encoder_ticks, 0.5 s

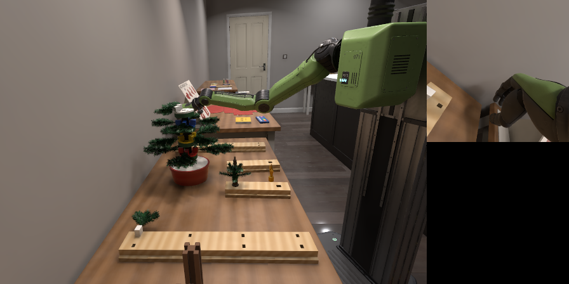R joints 36 39 59 -51 9, 620 -619 856, 6 -49 -87, 87 -40 28, 26, tips 15 26 125, 24 67 125, 6 67 125, -10 41 66. Torso joints 626. Base. Camera 721 674 1170, -19 -93 -32, -98 21 -5
2460,2497,2720,1473,2149,26,15,26,125,24,67,125,6,67,125,-10,41,66,626,0,0,2048

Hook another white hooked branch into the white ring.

2536,2384,2635,1398,2022,26,15,27,125,24,67,125,6,67,125,-10,41,66,626,0,0,2048
